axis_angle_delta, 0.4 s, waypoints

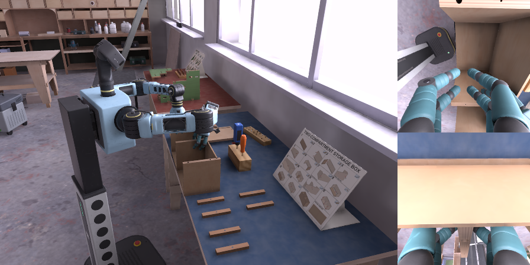R 441 -145 996, -32 12 -94, -38 -93 1, 7, tips 19 -11 128, 19 12 130, -19 12 130, -19 -11 129. L 402 -25 1057, -5 -13 -99, 93 -38 0, 12, tips 19 14 131, 19 -14 131, -19 -14 132, -19 14 131. Base. Camera -346 -1275 1735, 52 74 -43, 82 -58 -1

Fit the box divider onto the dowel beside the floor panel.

right position: 0.0 0.0 0.0; rotation: 0.18 0.97 0.14 0.3; gripper: 0.0; thumb: 0.0 3.8 -3.2; index: 0.0 -5.1 -5.9; middle: 0.0 -5.1 -5.9; ring: 0.0 4.8 -5.6
left position: 0.2 -0.1 -0.1; rotation: 0.48 0.88 0.03 0.1; gripper: 1.2; thumb: 0.0 0.0 0.0; index: 0.0 0.0 0.1; middle: 0.0 0.0 0.0; ring: 0.0 0.1 0.0
base: 0.0 0.0 0.0
